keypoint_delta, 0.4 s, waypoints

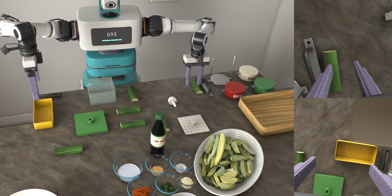R -441 810 1100, 0 100 0, -26 0 97, 128. L 278 974 1403, 0 100 0, -98 0 -19, 50. Base. Camera 1022, 2 61 79, 100 -3 0

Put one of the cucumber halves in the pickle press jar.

R500500500 L524505516506500502494499496 B500500500
